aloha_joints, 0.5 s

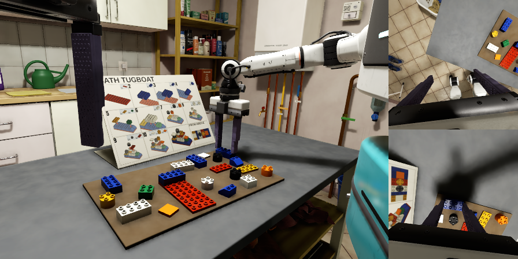R joints 79 87 -90 90 -91 79 -61, 382 -554 40, 0 0 -100, -90 44 0, 57. L joints 113 29 -95 99 -69 93 -110, 429 99 234, 0 0 -100, 0 -100 0, 128. Torso joints 340. Base. Camera 236 251 318, 30 -92 -26, -95 -32 3
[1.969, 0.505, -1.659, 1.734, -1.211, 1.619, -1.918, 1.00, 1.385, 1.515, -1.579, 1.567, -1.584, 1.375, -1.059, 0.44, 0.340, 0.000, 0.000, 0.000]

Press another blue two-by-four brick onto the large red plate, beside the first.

[1.968, 0.506, -1.659, 1.734, -1.211, 1.619, -1.919, 1.00, 1.439, 1.515, -1.509, 1.639, -1.586, 1.501, -1.100, 0.36, 0.340, 0.000, 0.000, 0.000]
